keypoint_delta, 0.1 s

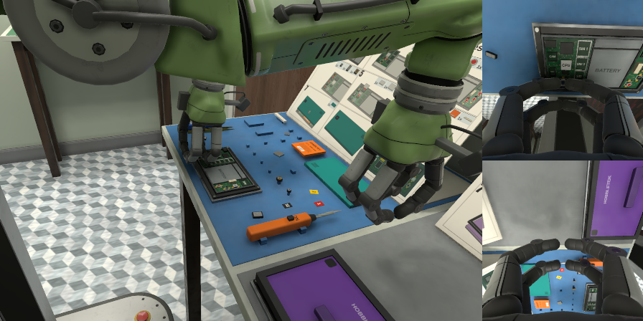R 200 265 321, 0 100 0, -92 0 -39, 6, tips 18 -11 131, 18 11 131, -18 11 131, -18 -11 131. L -72 337 542, -16 98 -7, 39 0 -92, 4, tips 18 10 131, 18 -10 131, -18 -7 130, -18 7 130. Base. Camera 350, 3 53 85, 100 -6 0

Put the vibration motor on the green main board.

R500500500496500498504500502t500500500i500500500m500500500r500499500 L500500500502500496499500504t500503500i500497500m500499500r500501500 B500500500
